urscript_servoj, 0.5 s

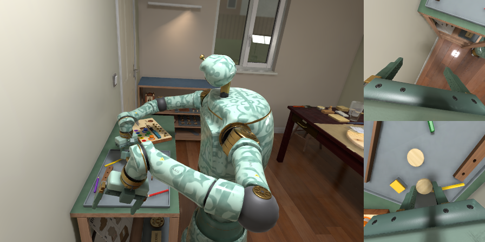R joints 80 32 -80 90 -141 108 73, 524 -158 53, 1 0 -100, 78 63 1, 40. L joints 121 80 -105 118 110 -85 -18, 486 372 220, 42 -9 -90, -90 -16 -41, 105. Torso joints 299. Base. Camera 367 873 735, -11 -90 -41, -99 10 6
servoj([1.3971, 0.5622, -1.4044, 1.5783, -2.4642, 1.8916, 1.2758]) # right
rq_move(161) # right
servoj([2.1135, 1.3971, -1.8264, 2.0646, 1.9169, -1.4856, -0.3106]) # left
rq_move(11) # left
set_torso([0.299])
set_base([0.000, 0.000, 0.0000])

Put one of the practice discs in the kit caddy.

servoj([1.3865, 0.9006, -1.3753, 1.7431, -2.3864, 1.8570, 1.1255]) # right
rq_move(166) # right
servoj([2.1137, 1.3969, -1.8264, 2.0651, 1.9168, -1.4865, -0.3092]) # left
